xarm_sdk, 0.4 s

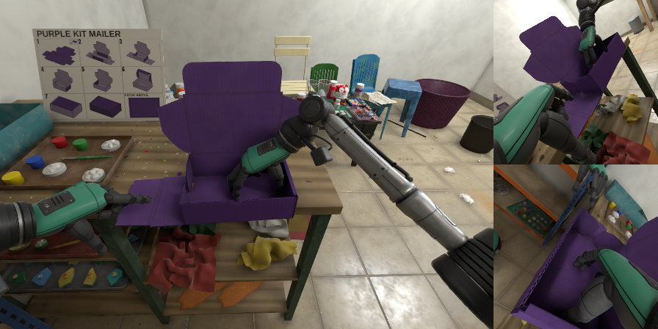R 566 -39 817, 0 2 -100, -4 100 2, 81, tips 15 -1 124, 24 95 126, 6 94 125, -10 40 66, -21 39 59. L 468 220 842, 31 -28 -91, -67 61 -42, 70, tips 15 11 123, 15 -104 124, 7 -44 75, -10 -40 66, -22 -39 59. Base. Head -2 26. Camera 196 -2 1206, 77 -3 -64, -3 -100 1
right.set_servo_cartesian([565.9, -39.3, 816.9, 179.1, 0.2, -177.5])
right.set_gripper_position(714)
right.move_thumb(14.9, -1.2, 124.4)
right.move_index(23.7, 94.7, 125.7)
right.move_middle(6.2, 94.1, 125.4)
right.move_ring(-9.9, 40.0, 65.7)
right.move_little(-21.4, 38.7, 59.2)
left.set_servo_cartesian([467.9, 219.7, 842.0, -155.4, -0.1, -132.4])
left.set_gripper_position(622)
left.move_thumb(14.8, 11.4, 123.3)
left.move_index(14.9, -104.2, 124.2)
left.move_middle(6.5, -43.5, 74.5)
left.move_ring(-9.9, -39.9, 65.9)
left.move_little(-21.6, -39.5, 59.4)
base.move(0.0, 0.0, 0.0)
head.move(-1.6, 25.7)

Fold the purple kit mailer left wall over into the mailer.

right.set_servo_cartesian([566.4, -40.8, 805.9, 179.2, -0.4, -177.5])
right.set_gripper_position(579)
right.move_thumb(15.0, 5.0, 124.9)
right.move_index(23.7, 92.7, 125.7)
right.move_middle(6.2, 91.8, 125.5)
right.move_ring(-9.9, 40.4, 64.7)
right.move_little(-21.3, 39.2, 58.2)
left.set_servo_cartesian([490.5, 223.2, 791.8, -155.5, -0.3, -132.3])
left.set_gripper_position(412)
left.move_thumb(14.8, -3.0, 124.7)
left.move_index(14.9, -83.9, 116.0)
left.move_middle(6.5, -43.5, 74.3)
left.move_ring(-9.9, -39.9, 66.0)
left.move_little(-21.3, -39.5, 58.9)
base.move(0.0, 0.1, 0.0)
